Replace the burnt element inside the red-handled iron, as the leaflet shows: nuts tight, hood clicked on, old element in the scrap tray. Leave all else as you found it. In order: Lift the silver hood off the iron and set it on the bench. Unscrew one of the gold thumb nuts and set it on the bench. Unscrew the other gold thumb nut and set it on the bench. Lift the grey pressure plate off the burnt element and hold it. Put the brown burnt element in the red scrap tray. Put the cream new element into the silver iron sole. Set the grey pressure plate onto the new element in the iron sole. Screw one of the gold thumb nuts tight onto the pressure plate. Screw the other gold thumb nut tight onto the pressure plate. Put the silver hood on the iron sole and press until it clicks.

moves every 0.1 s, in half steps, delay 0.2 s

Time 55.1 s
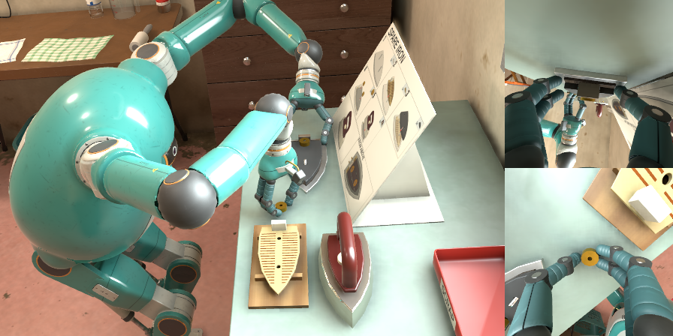C536 R499703491500600500421500438021t500480645i512519646m488518646e464642425 L514701550486561422599511491077t500547646i512453647m488454646e478648654

R506464515500514500500
R515456541500546500500
R521460567500576500500m500501500e542468555
R527468581500592500500t500499500i500501500e547464567
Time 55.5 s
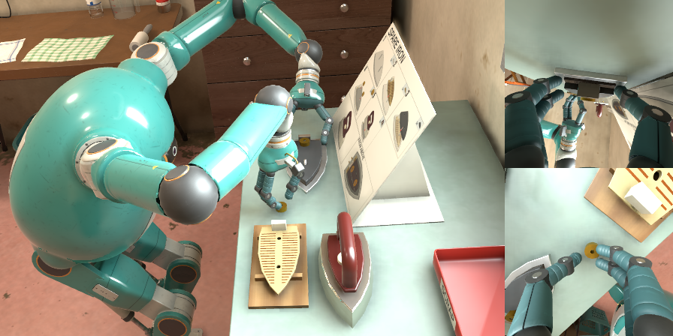C536 R500696495500600500412500452019t500481645i512518646m488517646e466639428 L514701550486561422599511491077t500547646i512453647m488454646e478648654

R528478586500598500500m500502500e545468573
R528490586502598501500e543476576
R527496588501598498500e538476579
R529500588501598498500e534478584
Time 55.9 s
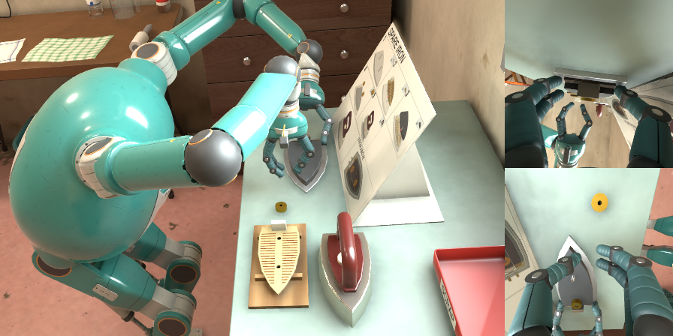C536 R505691514499600500402499521021t500480645i512519646m488519646e476633444 L514701550486561422599511491077t500547646i512453647m488454646e478648654

R529502588500600500500e529480586
R529502588502600501500e524482589
R528500586503594499500
R523500569501578498500
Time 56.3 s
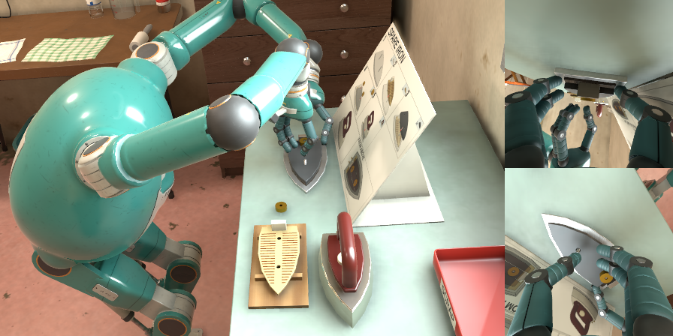C536 R511691533500600500442500581022t500480645i512519646m488519646e483628464 L514701550486561422599511491077t500547646i512453647m488454646e478648654

R517500550500558500500
R510500527500532500500
R504502508501510498500
hold
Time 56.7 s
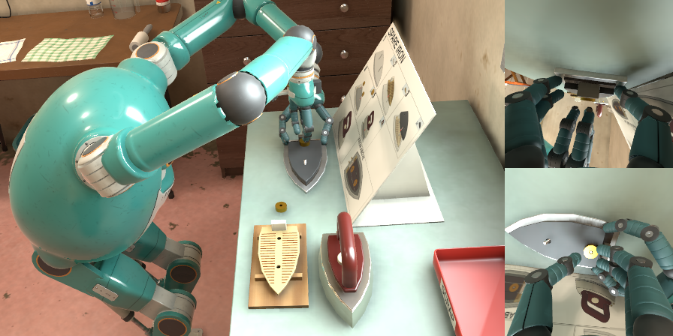C536 R515691544500600500482500598022t500480645i512519646m488519646e485627475 L514701550486561422599511491077t500547646i512453647m488454646e478648654

hold
hold
R501508498501500503500t500498500i500501500m500501500
R501518496
R501520496
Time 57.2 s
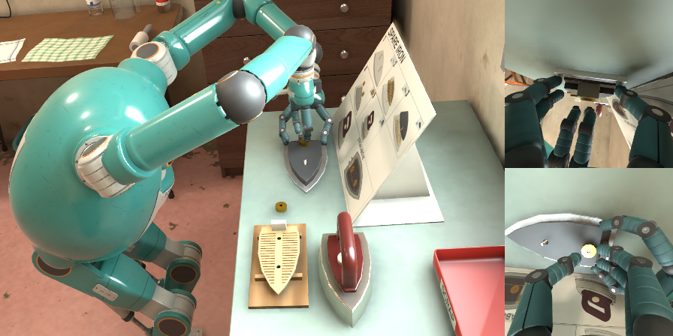C536 R515691545501600500483500599022t500480645i512519646m488519646e485626476 L514701550486561422599511491077t500547646i512453647m488454646e478648654

R503516499
R503512499
R500510500t500503500i500496500m500497500
R500506500500498500500t500504500m500496500
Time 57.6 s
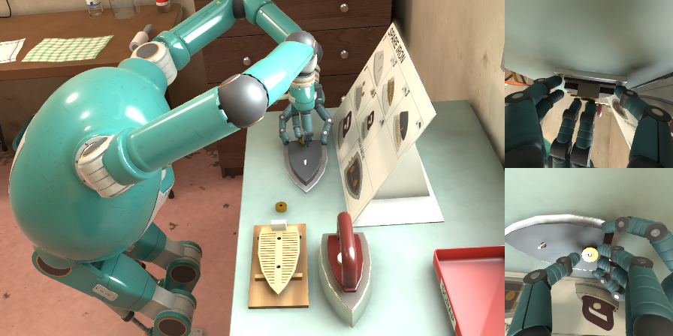C536 R515694544500600500483499599025t500478645i512520646m488520646e486628475 L514701550486561422599511491077t500547646i512453647m488454646e478648654

R502504501500494500500i500495500m500497501
R502502501500492500500t500504501i500501500m500502501
R503502499500486500500t500499501i500499500m500501501
R503504499498450499500t500506498i500494498m500497499
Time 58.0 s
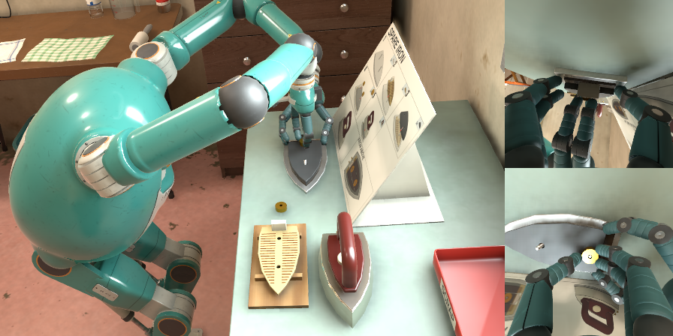C536 R515696544500600501481499598018t500481645i512517647m488516646e486629475 L514701550486561422599511491077t500547646i512453647m488454646e478648654

R502504501498410499500t500512495i500488496m500491497
R502504501499390502500t500517492i500485494m500488495
R502504501499386502500t500513494i500488496m500491497
R502504501498388499500t500508497i500493498m500495499e508518501
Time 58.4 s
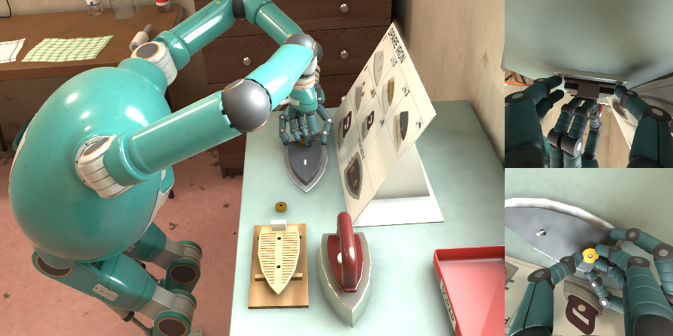C536 R515696544500600500439500579014t500484645i512516646m488514645e488632474 L514701550486561422599511491077t500547646i512453647m488454646e478648654

R502504501498386499500t500503499i500496499m500498500
R500504500499386502500t500501500i500497499m500499500
R501504498499388502500
R503504499498386499500
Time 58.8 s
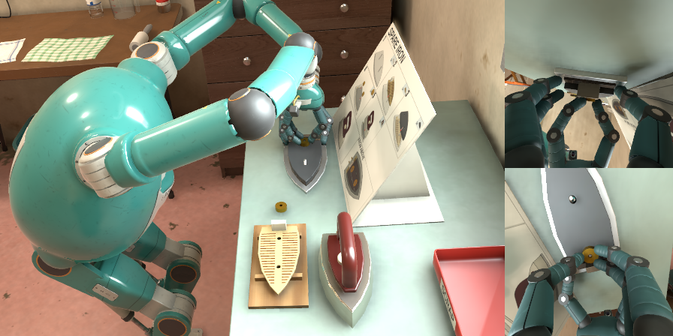C536 R515695545500600500400500507014t500484645i512516646m488514646e490637474 L514701550486561422599511491077t500547646i512453647m488454646e478648654

R503504499498386499500e504514499
R501504498500386500500i500498499
R501504498500386500500
R503504499498388499500
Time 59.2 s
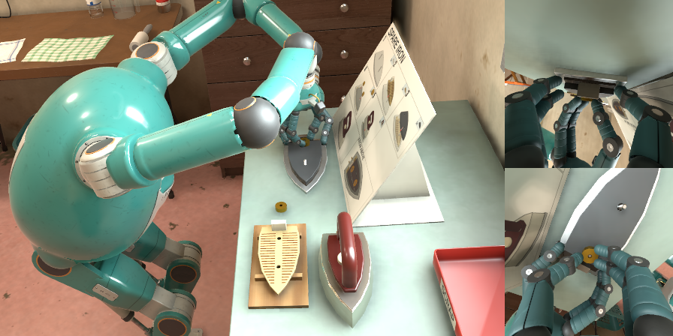C536 R515695545500600500429500430015t500483645i512516646m488514646e491640473 L514701550486561422599511491077t500547646i512453647m488454646e478648654

R500506500498386499500
R501506498499386502500e504514499
R501506498499388502500
R501506498498386499500
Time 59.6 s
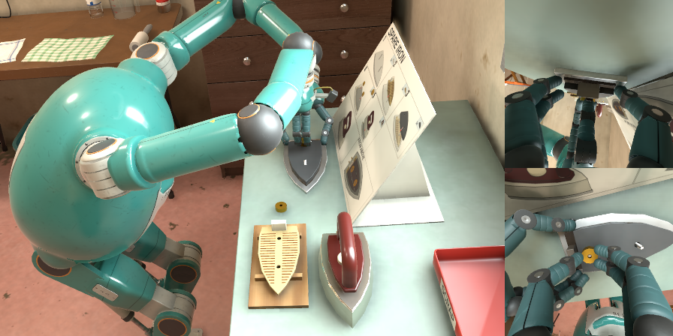C536 R514695545501600500495500400015t500483645i512515646m488514646e492643473 L514701550486561422599511491077t500547646i512453647m488454646e478648654

R503506499498386499500
R503506499500386500500
R503506499500388500500
R501506496500388500500
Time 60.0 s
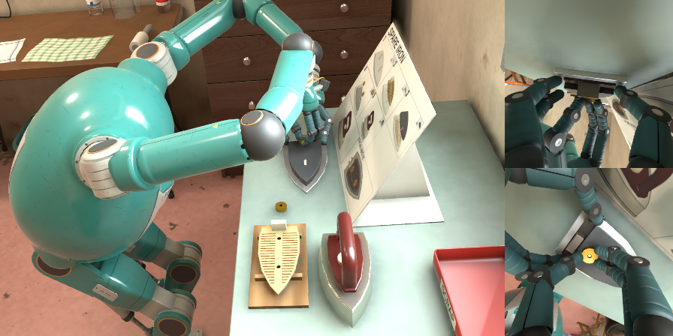C536 R514695545501600500571499430015t500483645i512515646m488514646e493646473 L514701550486561422599511491077t500547646i512453647m488454646e478648654

R503506499497386501500e502510501
R503506499497386501500
R503506499500386500500
R503506497500386500500
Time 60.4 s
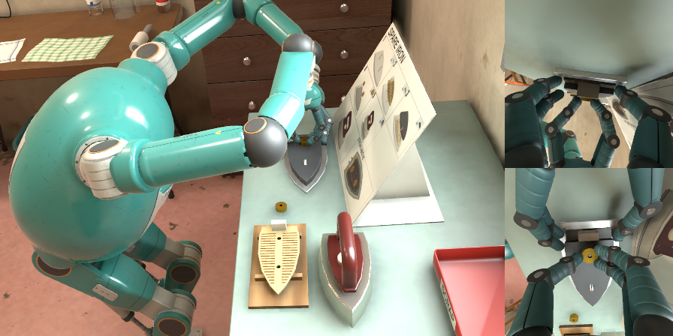C536 R514695544500600501600500507015t500483645i512516646m488514646e493649473 L514701550486561422599511491077t500547646i512453647m488454646e478648654

R503506499499392502500t500502499
R503506499499430502500t500501500i500499500m500499500
R503506499500470500500t500499500i500501500m500501500
Rt500497500i500502500m500502500
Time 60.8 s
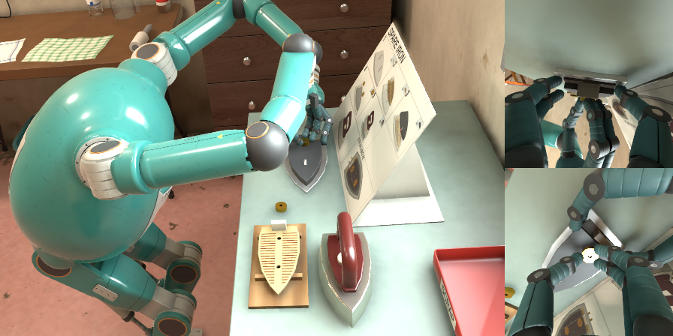C536 R514695544500600501563499578015t500483645i512516646m488515646e494652473 L514701550486561422599511491077t500547646i512453647m488454646e478648654

Ri500503500m500503500
hold
hold
R500498500498524499500
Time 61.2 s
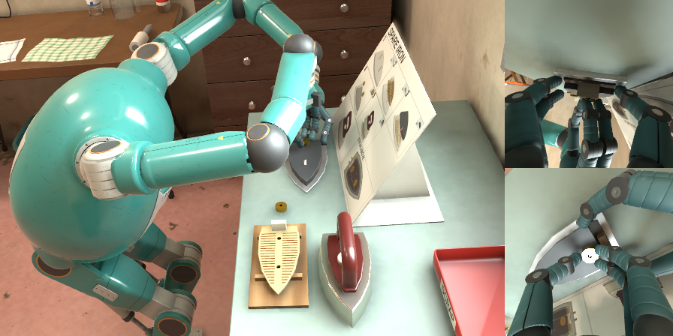C536 R514695544500600501552499586020t500480645i512517645m488517646e494653473 L514701550486561422599511491077t500547646i512453647m488454646e478648654

R500492500498552499500i500503501m500501500e497486501
R502494501500580500500e496482499 Lt500472495
R502498501502600501500m500501500
R501500503500610500500t500499500m500501500
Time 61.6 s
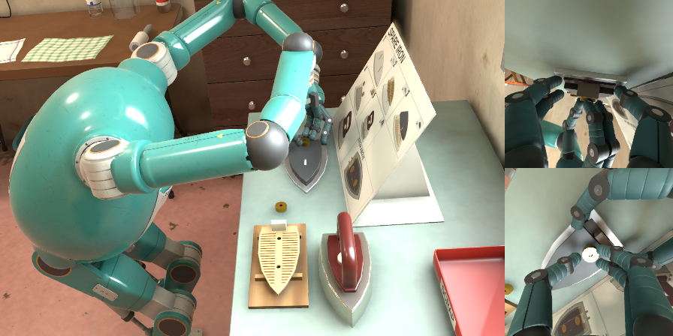C536 R514694544501600500578499562022t500480645i512519646m488518646e493650473 L514701550486561422599511491077t500547645i512453647m488454646e478648654

R501500503500612500500m500502501 Li500542491
R501500503500612500500t500499501e496482501
R502500501502612501500i500501501 Lt500473496
R501500503502612501500
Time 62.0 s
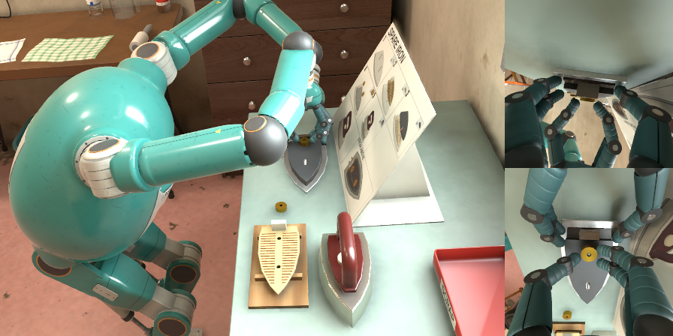C536 R514694544501600500599499484023t500479645i512520646m488520646e493648473 L514701550486561422599511491076t500547645i512453647m488454646e478648654

R502502501500614500500
R502502501500614500500
R502500501500612500500e495480502
R502500501500612500500
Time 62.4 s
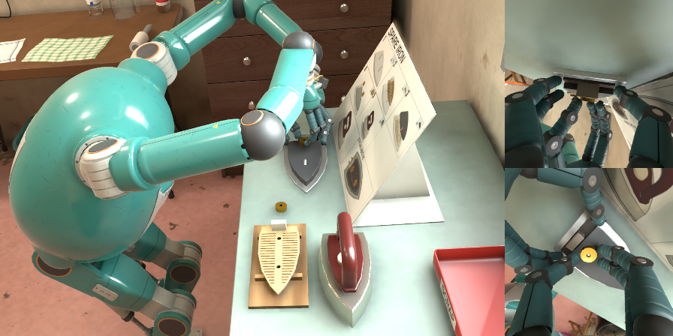C536 R514694545501600500554500416024t500479646i512521647m488520647e492645473 L514701550486561422599511491076t500547645i512453647m488454646e478648654

R504500501500612500500
R504500501500612500500
R502502501500614500500
R502502501500612500500e492478499
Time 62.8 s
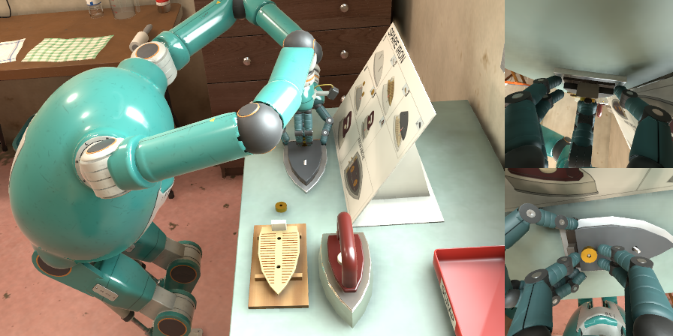C536 R515694545500600500483500401024t500479646i512521647m488520647e491642474 L514701550486561422599511491076t500547645i512453647m488454646e478648654

R503500499500612500500
R503500497500614500500 Lt500474497
R503500499500614500500
R501500498500612500500
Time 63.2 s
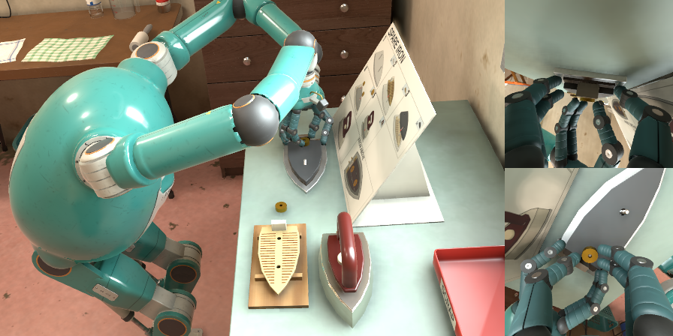C536 R515694545500600499415500447024t500479646i512521647m488520647e490638474 L514701550486561422599511491076t500547645i512453647m488454646e478648654

R500500500500612500500e490476503
R501502498500612500500
R501500498500614500500
R501502498500612500500
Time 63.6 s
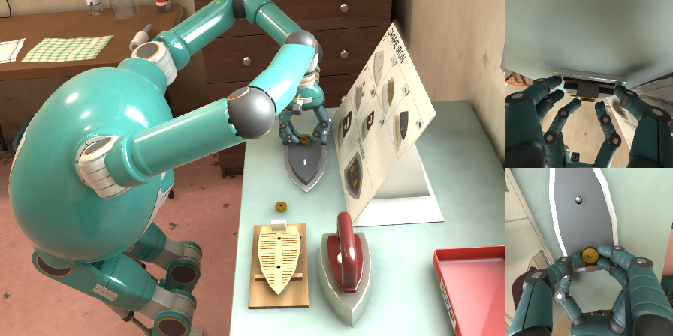C536 R515694544500600500408500539024t500479646i512521647m488520647e488633474 L514701550486561422599511491077t500547645i512453647m488454646e478648654

R500502500500612500500 Lt500474497
R500506500500612500500e488476504
R500508500500606500500t500505500i500495500m500496500
R500506500500562500500t500506500i500494500m500495500
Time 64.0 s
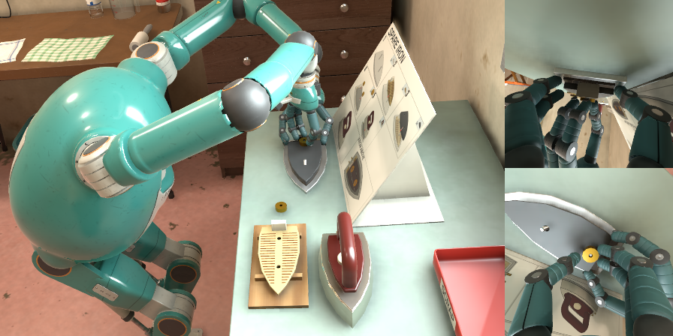C536 R515695544499600500458500591024t500479646i512521647m488520647e487630475 L514701550486561422599511491077t500547645i512453647m488454646e478648654

R502506501500518500500t500506500i500494500m500495500
R502504501500496500500t500501500i500499500m500499500
R502504501500484500500t500506497i500496498m500496498
R503504499500448500500t500511495i500492497m500493497
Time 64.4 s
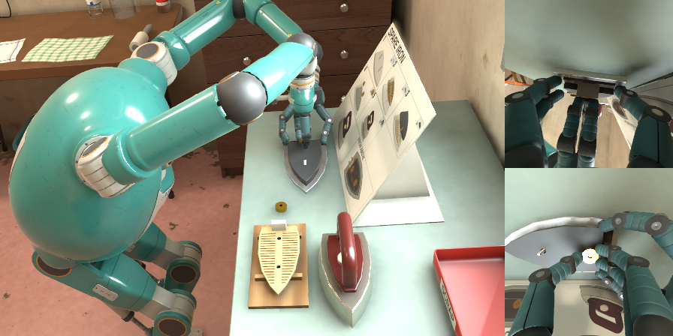C536 R515696544500600500495500600017t500483646i512517647m488517647e485627476 L514701550486561422599511491077t500547646i512453647m488454646e478648654

R503502499500406500500t500515493i500488495m500490496
R502502501500388500500t500512495i500490496m500492497 Lt500475497
R502502501500386500500t500512495i500490496
R502502501499384502500t500513495i500489496m500492498
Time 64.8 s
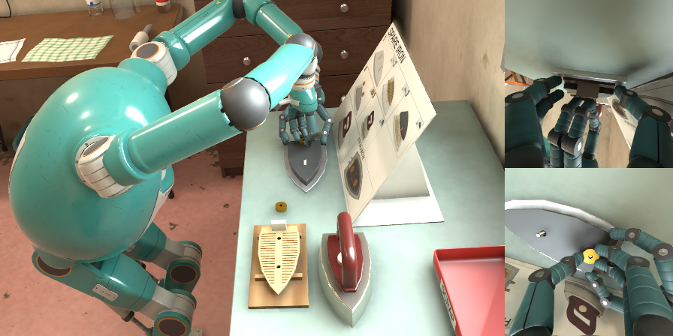C536 R515696544500600500449500586014t500484645i512516646m488515646e486630475 L514701550486561422599511491077t500547646i512453647m488454646e478648654

R502504501497384501500e508518501
R502502501498384499500i500490497m500491497
R502502501500384500500
R500504500500384500500
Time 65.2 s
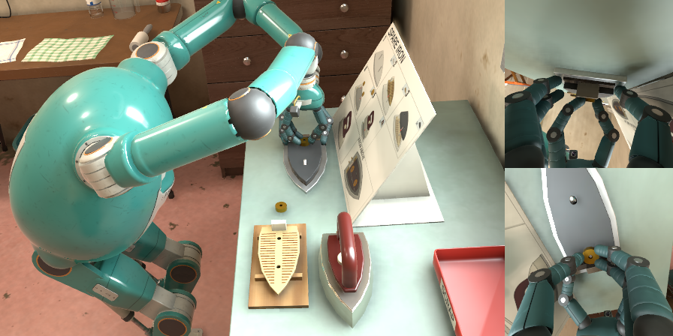C536 R515695544500600500400500505014t500484645i512516646m488516646e489635474 L514701550486561422599511491077t500547646i512453647m488454646e478648654

R500504500500384500500
R500504500498384499500
R501504498498386499500e504510501
R501504498499384502500
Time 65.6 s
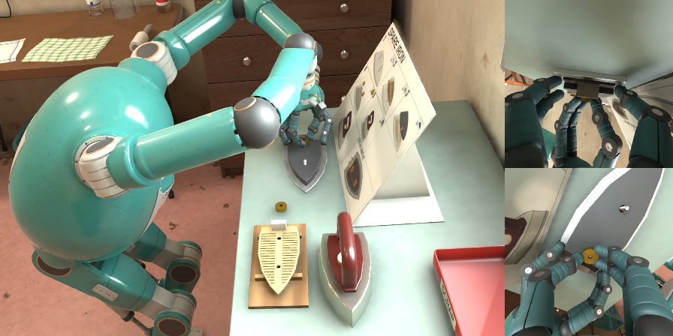C536 R515695545500600500424500435014t500484645i512516646m488516646e490639474 L514701550486561422599511491077t500547646i512453647m488454646e478648654

R501504498499386502500
R501504498498384499500
R501504498498384499500
R501504496500384500500
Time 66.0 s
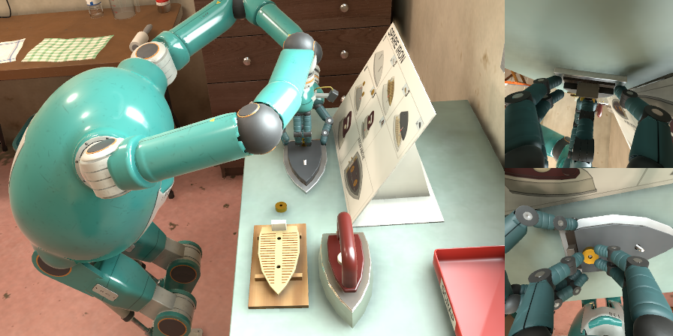C536 R514695545501600500511500401014t500484645i512516646m488515646e492643473 L514701550486561422599511491077t500547646i512453647m488454646e478648654

R503504497500384500500
R503504497498384499500e503510499
R503504497498384499500
R503504497500386500500 Lt500475497
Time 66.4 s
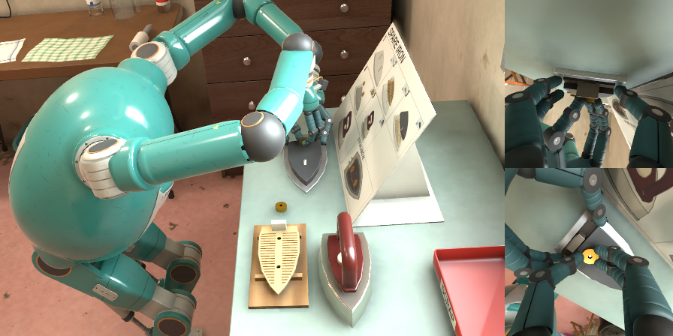C536 R514695545501600500583500444014t500484645i512516646m488515646e493647473 L514701550486561422599511491077t500547646i512453647m488454646e478648654

R503504497500384500500
R503504497498384499500
R505504498498384499500
R505504498499384502500
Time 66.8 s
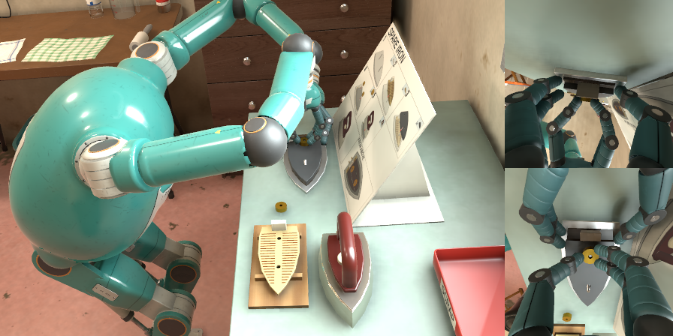C536 R514695544501600501596499527014t500484645i512516646m488515646e493650473 L514701550486561422599511491077t500547646i512453647m488454646e478648654

R504504499499392502500t500510496i500492497m500493498
R504506499500430500500t500503499i500497499m500498499
R503504499500472500500t500499500i500501500m500501500
Rt500498500i500502500m500502500
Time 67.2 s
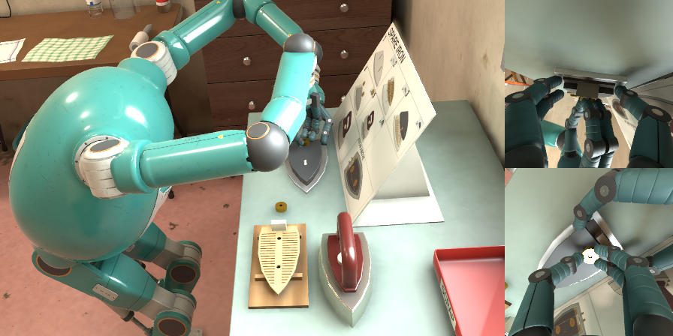C536 R514695544500600501557500582014t500484645i512516646m488515646e494652473 L514701550486561422599511491077t500547646i512453647m488454646e478648654

R502504501498498499500t500497500i500503500m500503500e497492497
Ri500503500m500503500
Rt500498500i500504501
R502502501500506500500
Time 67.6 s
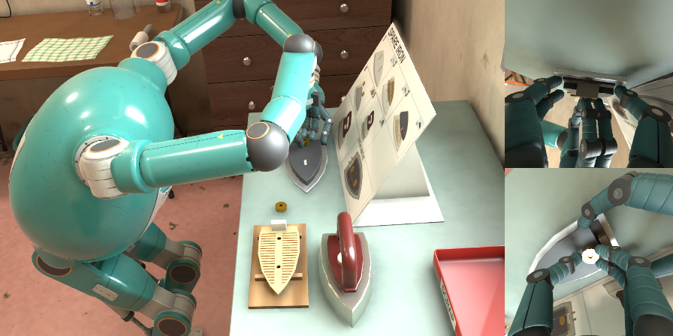C536 R514695544500600500550500586019t500481645i512517646m488518646e494652473 L514701550486561422599511491077t500547646i512453647m488454646e478648654

R502498501500526500500i500504501m500499500
R502494501500550500500i500505502m500499500
R502494501500580500500
R501498503500602500500i500503501
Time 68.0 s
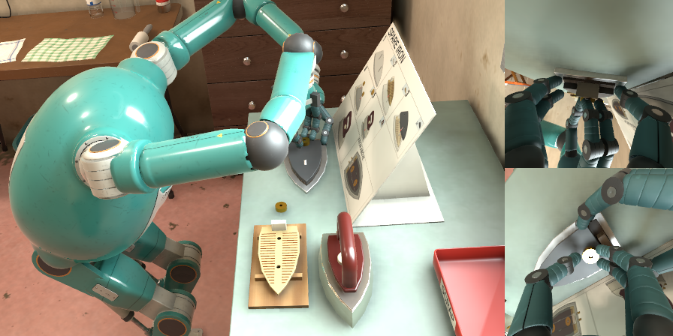C536 R514695544500600500566500576022t500480645i512520646m488519646e494651473 L514701550486561422599511491077t500547646i512453647m488454646e478648654

R501500503500610500500i500501500
R501500503500612500500t500499500i500499499m500501500e496486499
R501500503500612500500
R502500501500614500500
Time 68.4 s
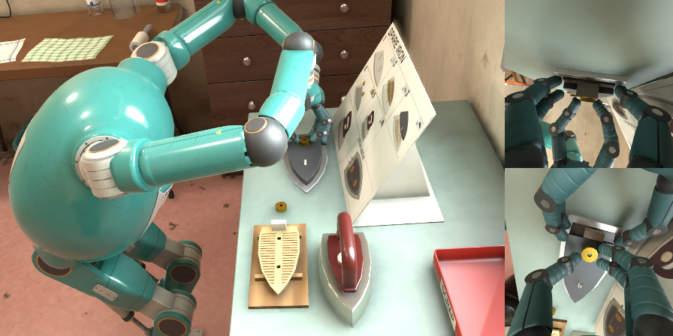C536 R514694544500600500599500517023t500480645i512522647m488519646e493649473 L514701550486561422599511491077t500547646i512453647m488454646e478648654

R502500501500614500500m500501500e494480498
R502500501501614498500
R502500501501612498500
R501502503502612501500
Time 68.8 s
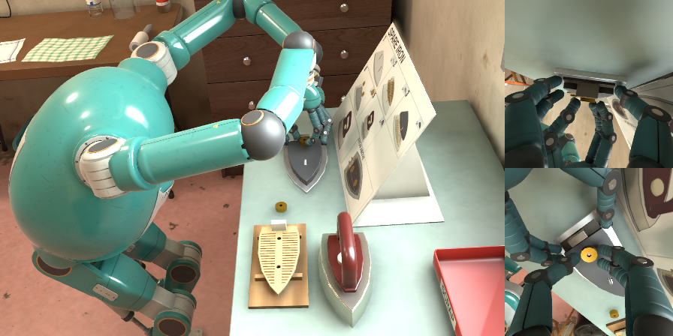C536 R514694544501600500570499429024t500479645i512521646m488520646e492645473 L514701550486561422599511491077t500547646i512453647m488454646e478648654

R504502501502614501500
R504500499500614500500e493478502
R502500501500612500500
R502500501500612500500
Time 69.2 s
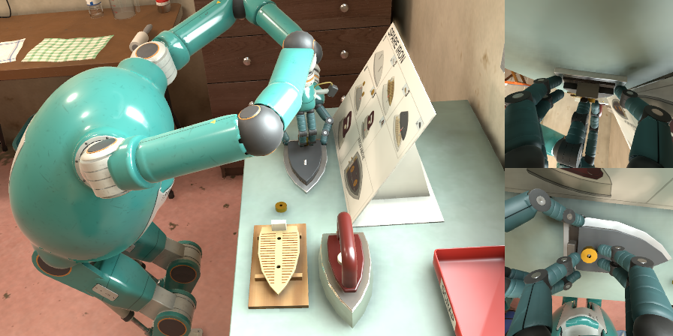C536 R515694545500600500493500400024t500479645i512521646m488520646e491642473 L514701550486561422599511491077t500547646i512453647m488454646e478648654

R503500499500612500500
R503500499500612500500
R503502499500612500500
R503502499500612500500e491478501
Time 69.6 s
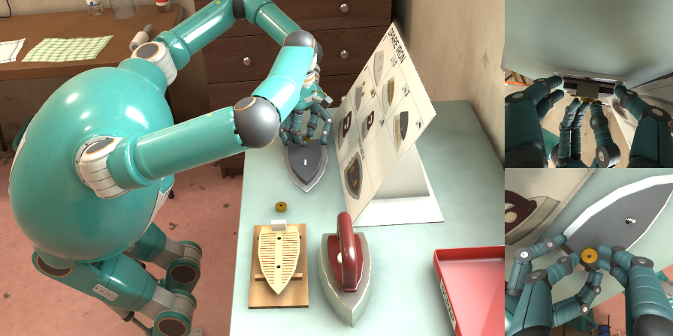C536 R515694544500600499428500431024t500479645i512521646m488520646e490639474 L514701550486561422599511491077t500547646i512453647m488454646e478648654

R503500499500614500500
R500498500502614501500 Lt500476497
R501500498502614501500
R501502498500612500500e489474502
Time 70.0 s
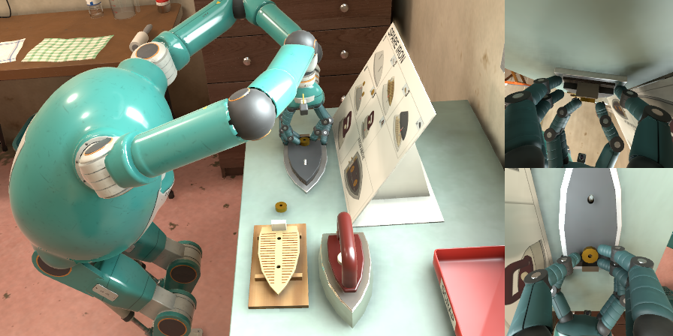C536 R515694544500600500402500519024t500479645i512521646m488520646e488634474 L514701550486561422599511491077t500547646i512453647m488454646e478648654

R500502500500612500500
R500502500500612500500
R500506500500612500500
R500508500500604500500t500504500i500496500m500497500
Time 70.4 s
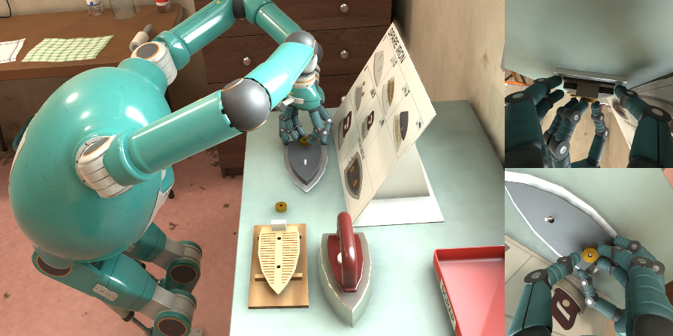C536 R515694544500600500440500580024t500479645i512521646m488520646e487630475 L514701550486561422599511491077t500547646i512453647m488454646e478648654

R500506500500564500500t500505500i500495500m500496500
R502504501500518500500
R502504501500498500500t500499500i500501500m500496500
R503504499500486500500t500499500i500501500m500496500
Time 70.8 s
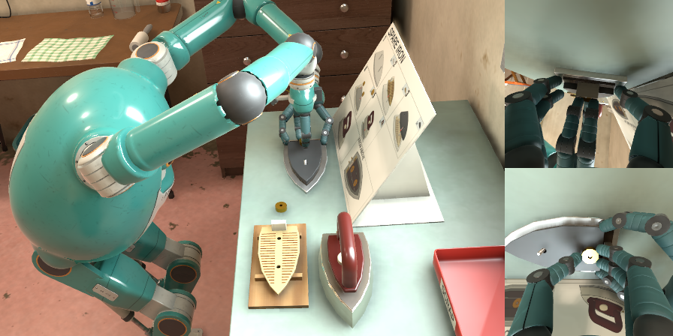C536 R515695544500600500495500600019t500482646i512518647m488517646e485627476 L514701550486561422599511491077t500547646i512453647m488454646e478648654

R503502499500446500500t500503499i500497499m500499500
R503502499499406502500t500509497i500493498m500496498
R502502501499388502500t500509497i500492498m500496498
R502502501500386500500t500509497i500492497m500495498e508518496
